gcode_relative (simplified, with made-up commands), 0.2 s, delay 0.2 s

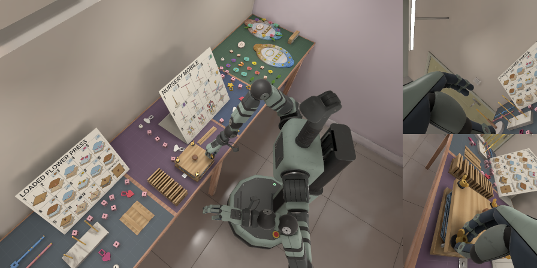R 440 -39 81, 0 -1 -100, 87 49 0, 9, tips 12 28 104, 20 50 105, 5 48 105, -8 35 50. L 421 370 386, 71 0 -71, -71 -1 -71, 63, tips 12 -1 105, 20 -77 105, 5 -77 106, -8 -34 55. Base. Camera 469 671 1407, 3 -54 -84, -99 -12 4

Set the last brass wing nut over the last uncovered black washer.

T1 G91 G1 X-0.3 Y0.8 Z0.3 A0.2 B0.1 C-12.1 S0.0
T1 M100 (middle) 0.1 0.6 1.1
T2 G91 G1 X0.0 Y0.0 Z0.0 A0.0 B0.0 C0.0 S63.3
